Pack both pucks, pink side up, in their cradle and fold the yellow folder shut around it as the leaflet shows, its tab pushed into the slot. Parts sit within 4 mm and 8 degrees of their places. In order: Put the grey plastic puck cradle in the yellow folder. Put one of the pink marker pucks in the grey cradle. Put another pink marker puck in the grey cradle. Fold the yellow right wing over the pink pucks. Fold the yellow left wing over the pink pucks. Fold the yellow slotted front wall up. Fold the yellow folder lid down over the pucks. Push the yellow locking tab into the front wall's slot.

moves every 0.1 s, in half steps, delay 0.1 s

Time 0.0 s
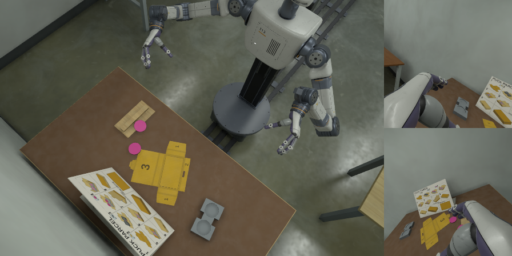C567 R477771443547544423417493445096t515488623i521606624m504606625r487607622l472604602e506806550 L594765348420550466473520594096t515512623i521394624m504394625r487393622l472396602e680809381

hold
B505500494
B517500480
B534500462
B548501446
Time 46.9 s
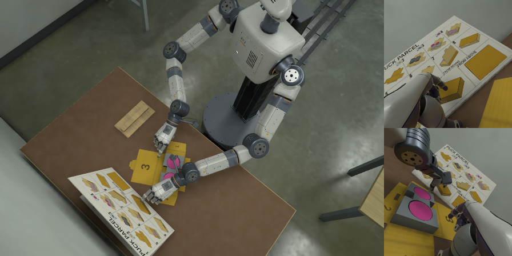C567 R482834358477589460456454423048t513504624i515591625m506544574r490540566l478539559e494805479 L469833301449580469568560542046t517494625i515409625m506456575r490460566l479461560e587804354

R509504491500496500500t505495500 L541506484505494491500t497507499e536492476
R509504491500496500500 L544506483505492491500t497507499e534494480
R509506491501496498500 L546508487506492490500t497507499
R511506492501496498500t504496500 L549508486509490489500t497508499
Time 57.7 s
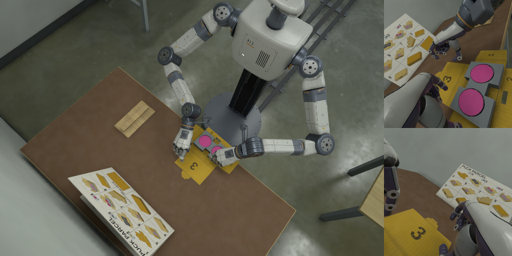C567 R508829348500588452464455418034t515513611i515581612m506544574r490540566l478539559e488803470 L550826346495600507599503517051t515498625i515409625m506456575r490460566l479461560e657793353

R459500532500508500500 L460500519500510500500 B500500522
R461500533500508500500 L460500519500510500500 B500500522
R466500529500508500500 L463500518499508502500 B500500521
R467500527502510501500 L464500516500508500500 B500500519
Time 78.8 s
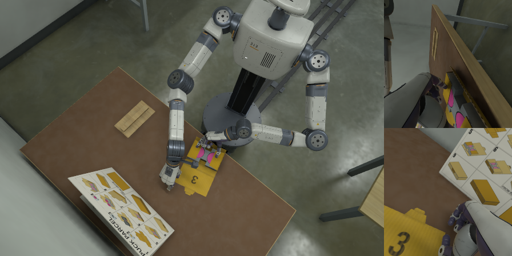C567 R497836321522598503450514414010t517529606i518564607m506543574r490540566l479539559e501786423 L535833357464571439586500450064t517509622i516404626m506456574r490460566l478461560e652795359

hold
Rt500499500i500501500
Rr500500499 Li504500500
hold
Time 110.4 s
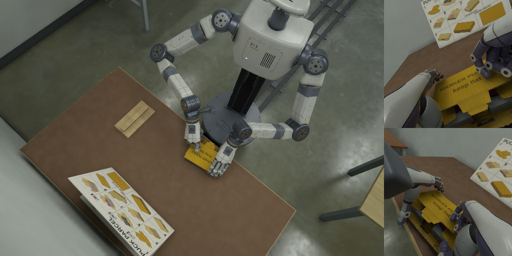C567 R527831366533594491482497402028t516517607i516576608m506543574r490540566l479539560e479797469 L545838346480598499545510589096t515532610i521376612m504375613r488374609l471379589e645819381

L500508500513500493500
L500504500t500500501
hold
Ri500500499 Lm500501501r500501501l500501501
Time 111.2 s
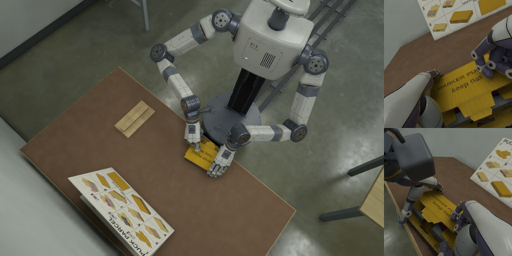C567 R527831366533594491482497402028t516517607i516577607m506543574r490540566l479539560e479797469 L546840346485598509545499589096t515529613i521375611m504380617r488380614l472387596e642818380

Ri499501501 L500504500t501486506i500510505m500504499
Lt501473508i499516507m500507499
Lt501470508i499516506m500509501r500504501
L500502500t501472506i499517507m500513504r500504502l500503502
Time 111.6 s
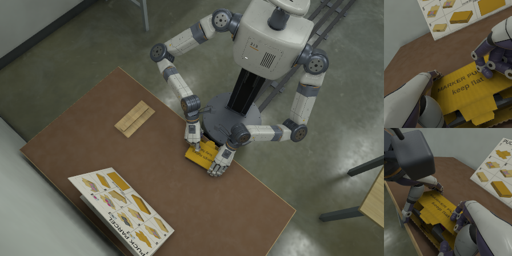C567 R527831367533594490482497402028t516517607i516577607m506543574r490540566l479539560e479797469 L546839347485598509545499589096t515519619i521382615m504385619r487384616l472387596e642818380

R501500498 Lt500478503i500518507m500514504l500504503
Ri500499500 Lt500481502i500519507m500515504
Lt500481502i500517506m500514504r500503501l500503502
L501504503t499480502i500517506m500515504l500503502
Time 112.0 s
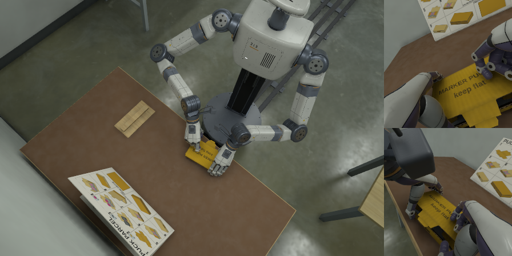C567 R528831366533594491482497402028t516517607i516578608m506543574r490540566l479539560e479797469 L546839346484598508545500589096t516505623i521387618m504389621r487388618l472390599e642818380

Lt499479502i500517506l500503502
L501506503t498478501i499519506m500517503l500503502
L501506503
Lm500518502r501502501
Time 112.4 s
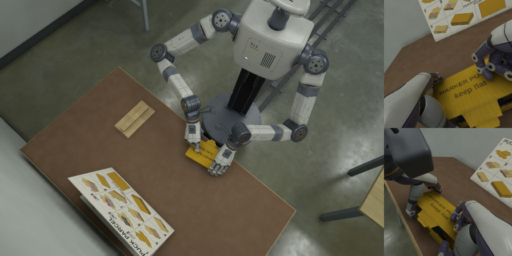C567 R528831366533594491482497402028t516517607i516577608m506543574r490540566l479539560e479797469 L546838347484598508545500589096t516504623i521389620m504390623r487390618l472394601e642818380

R500502500 L501506503
L502506501501500498500
R501504503 L503504502498500499500t498478501i500516504m500517502r500503502
R503506504 L503502502
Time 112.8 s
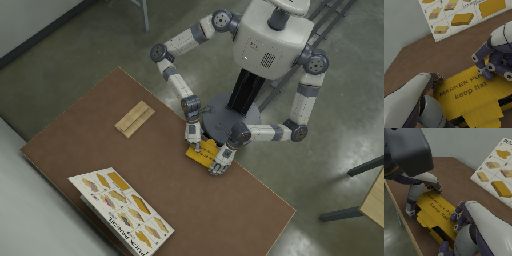C567 R528831366533594491482497402028t516517607i516577608m506543574r490540566l479539560e479797469 L546838347483598507545501589096t516503623i521391621m504391623r488390619l472395602e643818380

R503510506 L503500504497500501500i500515504r500505502
R503512506 L502498501497500501500r501506502
R505516507502502501500 L502496501497500501500
R505518507i500500501 L500494500497500501500
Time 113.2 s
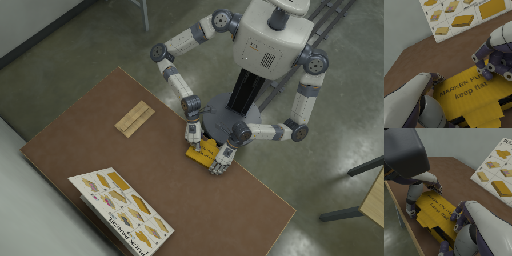C567 R528832367533594490482496402028t516517607i516577607m506543574r490540566l479539560e479798470 L546838347482598505544504589096t516503623i521391621m504391624r487392620l472395602e644819381

R504524509 L500494500t496479500r501507502
R506528510 L501492498498502499500
R507528508 L501494498m500518502r501508503
R505524507i500499503 L501498498500500500500
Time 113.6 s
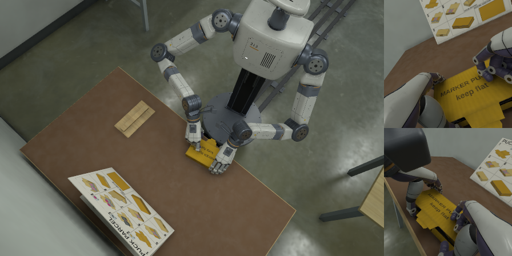C567 R528833368532594489481495402028t516517607i516578606m506543574r490540566l479539560e479799471 L546838347481598503544506589096t516502624i521391621m505390624r487392620l472395602e644819381

R504516505 Lt496480500r502509503
R504512505i499498503 L499500497r502511503
Ri499498503 L499500497m499521502r502504501
R504514505504500497500i499497503
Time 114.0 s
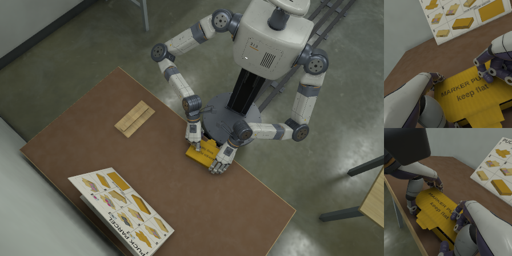C567 R528834368532594489481495402029t516517607i517578606m506543574r490540566l479539560e480799471 L547837347481598502545507589096t515501624i522389620m505389624r487396623l472395602e645819381

hold
hold
R503512504i500496502 L499498497t499486501i499513504m499515502r501501501
R501508503 Lt500496501i500504502m500504501r500501500
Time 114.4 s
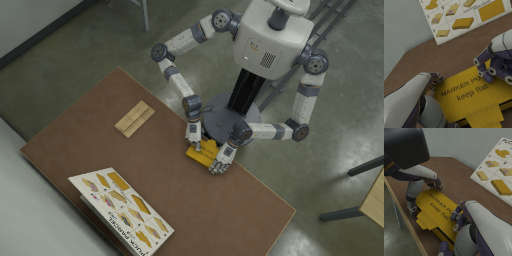C567 R529834368533594488480494402029t516517607i516578608m506543574r490540566l479539560e480799472 L546838347481598502545507589096t514502624i522388620m505389624r487397623l472395602e645819381

Ri500496502 L497498496t500501500i500499499m500499499r500499500l500499499
Lt500503500i500497498m500497498r500496498l500496498e496492491
R503510504 L499498497t501503500i499497497m500497497r500495498
R502508501i500498500 Ll500501500
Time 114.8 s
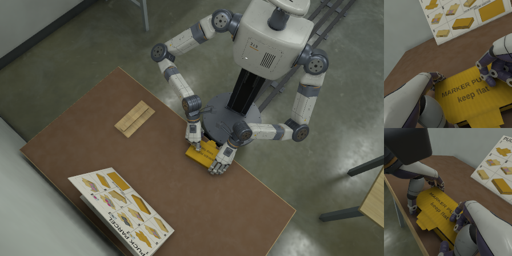C567 R529835368533594490480496402027t516517607i516575610m506543574r490540566l479539560e480799471 L546837347481598502545506589096t513506624i523385618m505385622r487394622l472393600e645819380

R502506501i500499499 L500498500i500499500m500499499r501500500l500504502
R502506501i500500499 L499498502501500498500t501498501i500503503r500501500l500503502
Ri500501499 L499498502i500507504m499500500
R500506500i500502499 L499498502t501504499i499503502m498502500r500498499l500498499
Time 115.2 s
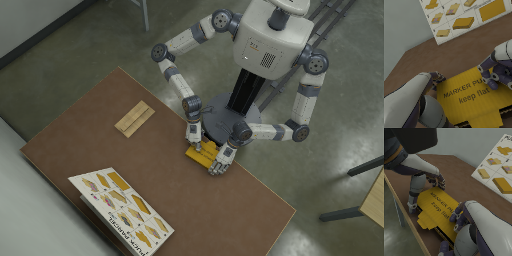C567 R529836369533594490480496402027t516517607i516574608m506543574r490540566l479539560e480800472 L546837347482598503545506589096t514509624i522385618m505383620r487393621l472395601e645818380

Lt501496501i499503501m499505501
Lt501479503i499509503m500508502
Ri499503501 Lt501463503i500515505m500511503
Ri499503501 Lt501462501i500518505m500512502
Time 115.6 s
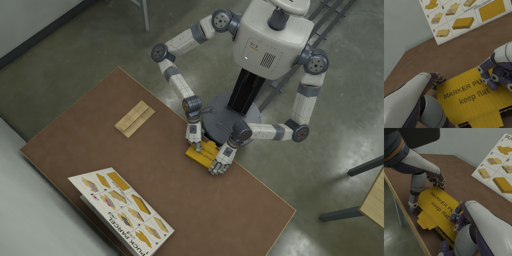C567 R529836369533594490481496402027t516517607i516575607m506543574r490540566l479539560e480800472 L546836347482598503545506589096t515503625i521388620m504386621r487391620l472393600e644818379

Ri499504501 Li500518505m500513502
Lt501471500
Li500519505
Ri499503501
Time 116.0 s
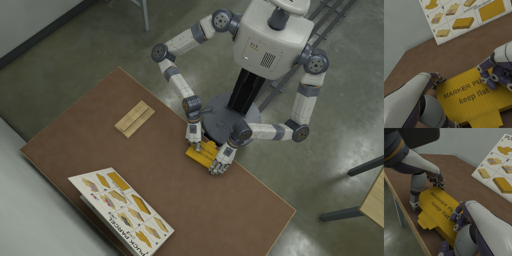C567 R529836369533594490481496402028t516517607i516576607m506543574r490540566l479539560e480800472 L546836347482598503545506589096t514499625i521388620m504386621r487391620l472393600e644818379

Lt500471500
R500500500 L500502500
hold
R498498499i499502501
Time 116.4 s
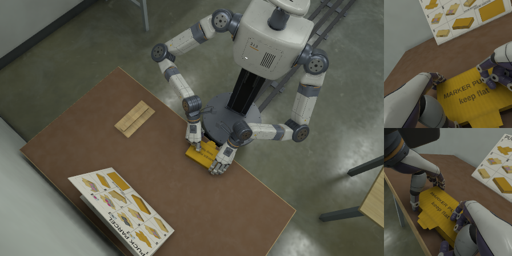C567 R529836369533594490480496402028t516517607i516578607m506543574r490540566l479539560e480800472 L546836347482598503545506589096t514500626i521388620m504386621r487391620l472393600e644818379

hold
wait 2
Ri500500501 Lm501515503
R507500499500504500500i500499500
R519500499498510499500
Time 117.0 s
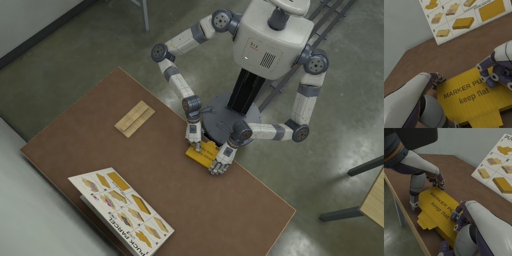C567 R529836369533594490480497402029t516517607i516579608m506543574r490540566l479539560e480800472 L546836347482598503545505589096t514500626i521388620m504386621r487391620l472393600e644818379

R532502500497516496500i500499500
R539502499496520495500i500499500
R542500494495518497500
R542502487494512499500i500499499
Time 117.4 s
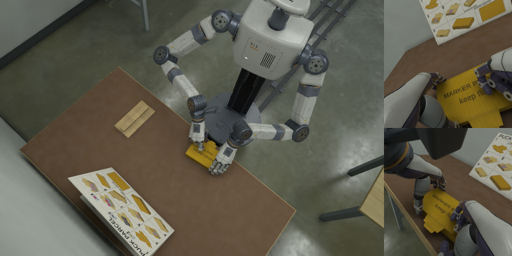C567 R534836368534593485471495404028t516517607i516578608m506543574r490540566l479539560e483804471 L546836347482598503545506589096t514500626i522388620m505386621r487391620l472393600e644818379

R536502481495506502500
R529502480495502502500
R519502483
R504502484497500501500
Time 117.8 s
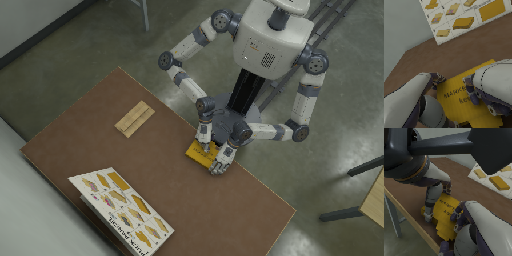C567 R541836365533592480466492406028t516517607i516577607m506543574r490540566l479539560e489809467 L546836347482598503545505589096t514500626i522388620m505386621r487391620l472393600e644818379

R493502487496500503500
R492502489492500502500
R492502489492502502500
R492500489495502502500 Lt499471500
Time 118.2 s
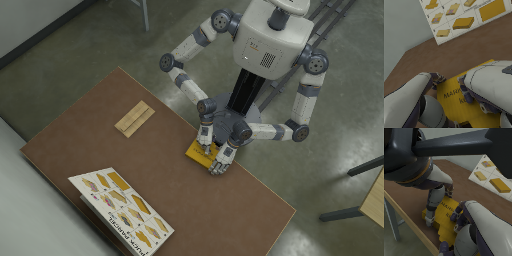C567 R542837362532592477466489407029t517516607i516577607m506543574r490540566l479539560e490810466 L546836347482598503545506589096t514500626i522387620m505386621r487391620l472393600e644818379

R492500489t499502499
R494500490497500501500t499503499
R498500499496500500500
R504500509495502502500t499504498i500501501e499502511
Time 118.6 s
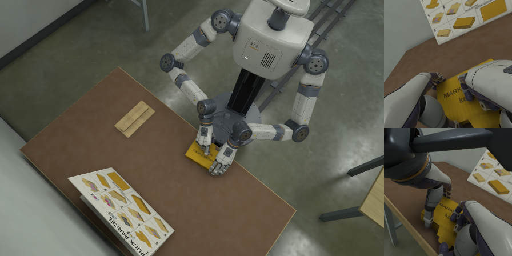C567 R541837361531592475465486407030t516514608i516576607m506543574r490540566l479539560e491811466 L546836346482598503544506590096t515499626i521387619m504385621r487391620l472393600e644818379

R508502514492502502500t499502500i500500501 Lt498472499m501517502
R506504510486504504500t500503500i501497500m500500499r500500499l500500499
R502506508484504505500t500500499i500499500m500500501l500500499
R502506505484504505500i500501500l500499500
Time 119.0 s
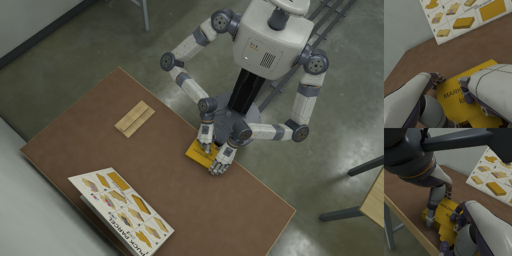C567 R542837363529590469464480409027t516517607i516576608m506543574r490540566l479539560e491812469 L546836347482598503544505589096t514499625i522387620m504386621r487391620l472393600e644818379

R501504503489502503500t500499499m500500501l500500501
R502502501493500501500
Rt500499500
hold
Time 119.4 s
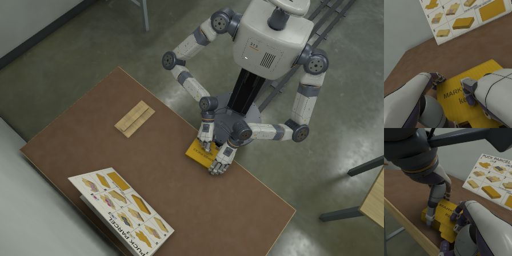C567 R542838363526588461463471411027t516517606i516577608m506543575r490540566l479539560e493815473 L546836347482598503545506589096t513500625i522387620m504386621r487391620l472393600e644818379

hold
R502500501507500499500
R503498502513498498500
R504496500519496495500
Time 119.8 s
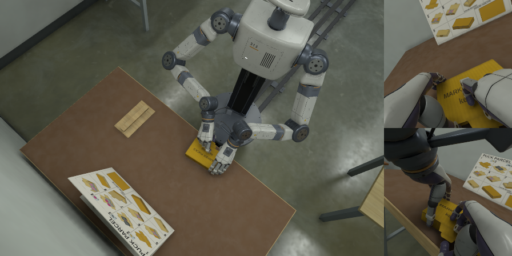C567 R542838363527589463463473411028t516517607i516577608m506543575r490540566l478539560e493815473 L546836347482598503545506589096t513500625i522387620m505386621r487391620l472393600e644818380

R503494499522496494500
R500494496519496495500
R498496492511498497500
R494500490
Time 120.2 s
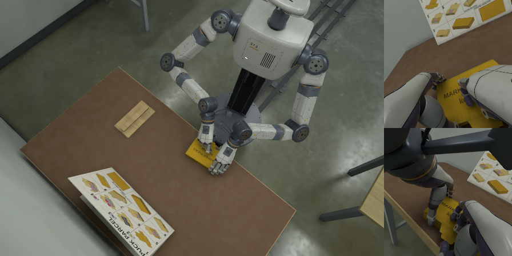C567 R543837363531592475465486407028t516517607i516577608m506543575r490540566l478539560e491811468 L546836347482598503545506589096t513500625i522388620m505386621r487391620l472393600e644818380

R492502489497500501500
R492502489495500502500
R491502488495502502500
R490500485t499502499
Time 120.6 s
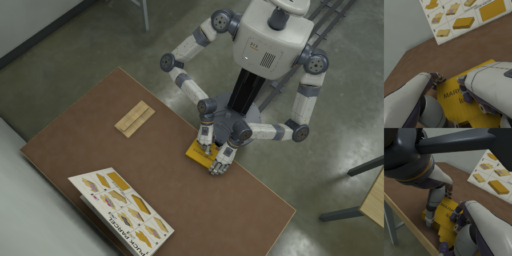C567 R542837362531592474465485407029t516515607i516577607m506543575r490540566l478539560e491811467 L546836347482598503545506589096t513499625i522387620m504386621r487391620l472393600e644818379

R490500485
hold
Rt500504498
Ri499501501
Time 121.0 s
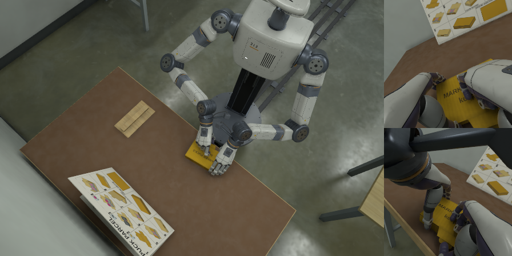C567 R541837360530591473465484408029t516515607i517576607m506543575r490540566l478539560e491811466 L546836346482598503544505590096t514499625i521387619m504385621r487391620l472393600e644818379

Rt500503498
Lt497473499m502518503
hold
R497500496500500500500t499502499i499502501
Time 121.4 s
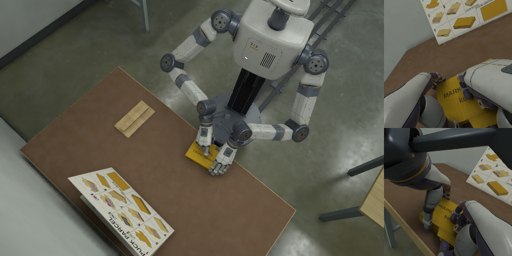C567 R541837360530591473465484408027t516517607i516576607m506543575r490540566l478539560e491811466 L546836346482598503544505590096t514499625i521387619m504385621r487391620l472393600e644818379

hold
R497500498
R500502504
R505502512497500501500
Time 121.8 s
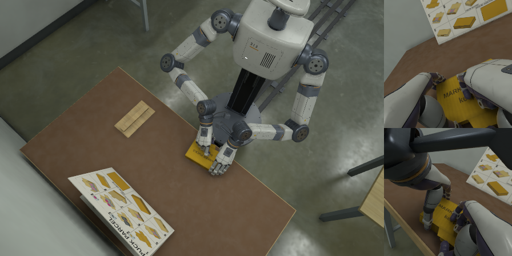C567 R541837360530591472465484408028t516517607i516577608m506543575r490540566l478539560e491811466 L546836346482598503544505590096t514498625i521387619m504385621r487391620l472393600e644818379

R508502514496502500500
R508502514495502502500
R506504510489502503500e502508517
R503506506485502506500i500499500e504510523
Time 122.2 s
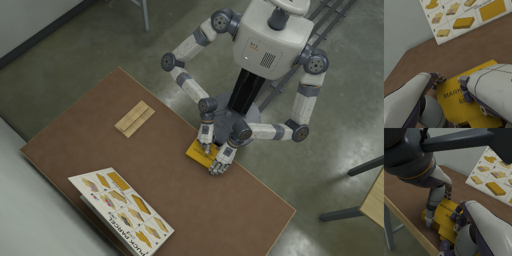C567 R542837363529591469464480409027t516519606i516579608m506543575r490540566l478539560e492813469 L546836347482598503544506589096t512499625i522388620m505386621r487391620l472393600e644818380

R502506505486502504500t500499500
R501504503489502503500i500498500
R501504503492502502500t501498501i500498499
R500502500 Lt500472500m500517503
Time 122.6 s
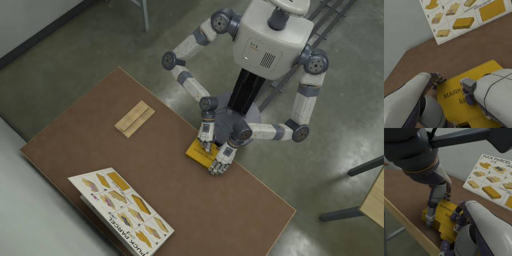C567 R542838363526588461464472411027t516518606i516578608m506543575r490540566l478539560e493815473 L546836347482598503545506589096t512500625i522388620m505386621r487391620l472393600e644818380

Ri500498499
hold
Ri499500500
R499500497 Lt501471500i499518504m499517503
R499500493
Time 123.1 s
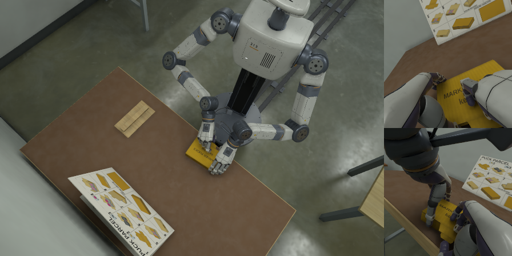C567 R542838363525588459463470412028t516517607i516576607m506543575r490540566l478539560e494815474 L546836347482598503545506589096t512500625i522388620m505386621r487391620l472393600e644818380

R497502489496502500500
R495502488492504502500i500501501 Lt502471501
R494502490490502501500
R492502489t499500500
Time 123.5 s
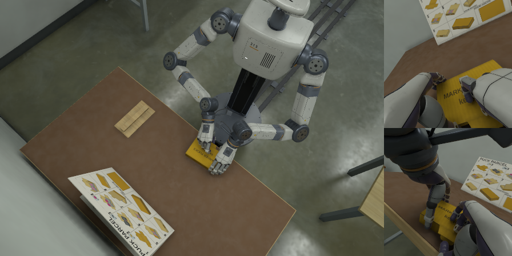C567 R541838361524587456462466414028t516517607i516577607m506543575r490540566l478539560e495816474 L546836347482598503545506589096t512500625i522388620m504386621r487391620l472393600e644818379

R491502488500500500500
R492500486504500500500t499501499
R493498487510498499500
R493498487511498497500i499500500
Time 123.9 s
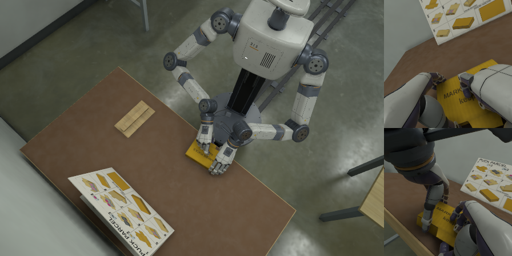C567 R540838359524586456463466414029t516516607i516577608m506543575r490540566l478539560e495816473 L546836347482598503545506589096t513500625i521388620m504386621r487391620l472393600e644818379

R494498490511498497500
hold
R500500500500500500500
R504502509493502501500
